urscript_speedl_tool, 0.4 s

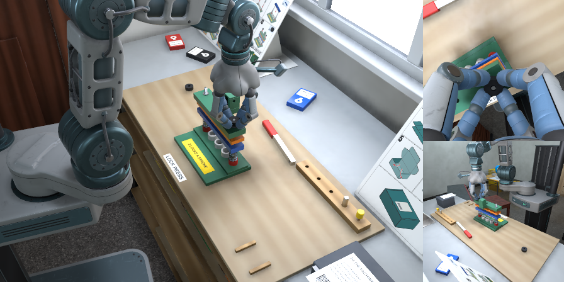R 43 650 824, 0 100 0, -75 0 -66, 20, tips 0 -20 156, 19 0 157, 0 19 157, -19 0 157. Base. Camera 826, -1 66 75, 100 2 0

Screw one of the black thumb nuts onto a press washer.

speedl(in_tool([-0.001, 0.000, 0.001, -0.01, 0.00, -0.84]), a=5)
rq_move(216)
set_thumb([0.000, -0.028, 0.010])
set_index([0.045, 0.000, 0.020])
set_middle([0.000, 0.046, 0.021])
set_ring([-0.043, 0.000, 0.019])
set_base([0.000, 0.000, 0.000])
